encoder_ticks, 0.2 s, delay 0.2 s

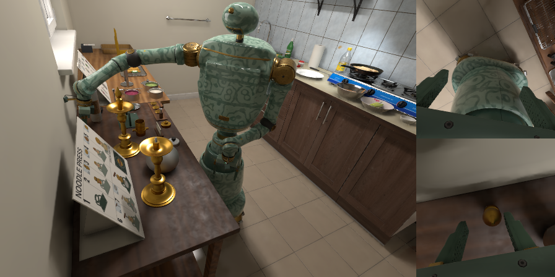R joints 80 71 -100 53 114 -65 43, 457 -674 860, 15 -14 -98, -68 -73 0, 56. L joints -3 1 -32 96 29 -105 65, 274 80 653, 0 0 -100, 0 -100 0, 110. Torso joints 339. Base. Camera 1182 223 1501, -80 -23 -56, -34 94 9
2954,2851,915,2645,3343,1307,2543,56,2012,2063,1683,3140,2377,853,2790,110,339,0,0,2048

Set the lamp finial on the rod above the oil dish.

2884,2804,929,2552,3381,1357,2467,56,2012,2063,1683,3140,2378,853,2790,110,339,0,0,2048
